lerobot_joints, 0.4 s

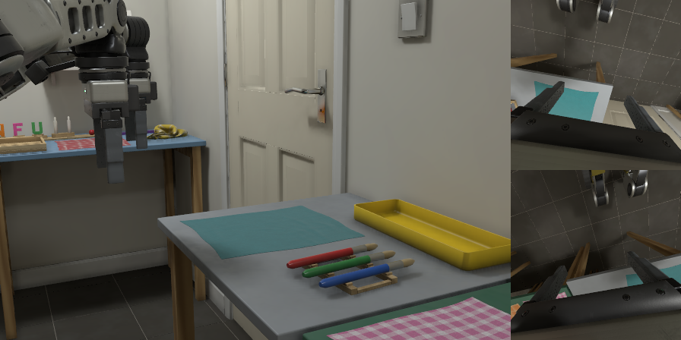R joints 132 50 -104 114 -58 98 -118, 351 -196 203, 0 0 -100, 0 100 0, 110. L joints 121 31 -100 89 116 -96 57, 446 128 195, 0 0 -100, 0 100 0, 110. Torso joints 234. Base. Camera 257 -978 347, 37 91 -20, 93 -38 -1
{"right_j1.pos": 132.4, "right_j2.pos": 50.4, "right_j3.pos": -103.5, "right_j4.pos": 113.5, "right_j5.pos": -57.9, "right_j6.pos": 97.7, "right_j7.pos": -118.0, "right_grip.pos": 100, "left_j1.pos": 121.1, "left_j2.pos": 31.1, "left_j3.pos": -100.3, "left_j4.pos": 89.4, "left_j5.pos": 116.4, "left_j6.pos": -96.5, "left_j7.pos": 57.4, "left_grip.pos": 100, "t1.pos": 233.8, "forward.pos": 0.0, "left.pos": 0.0, "turn_left.pos": 0.0}

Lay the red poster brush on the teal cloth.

{"right_j1.pos": 132.3, "right_j2.pos": 50.4, "right_j3.pos": -103.6, "right_j4.pos": 113.3, "right_j5.pos": -58.0, "right_j6.pos": 97.7, "right_j7.pos": -118.1, "right_grip.pos": 100, "left_j1.pos": 121.0, "left_j2.pos": 31.0, "left_j3.pos": -100.3, "left_j4.pos": 89.2, "left_j5.pos": 116.3, "left_j6.pos": -96.5, "left_j7.pos": 57.3, "left_grip.pos": 100, "t1.pos": 233.8, "forward.pos": 78.0, "left.pos": 0.0, "turn_left.pos": 0.0}
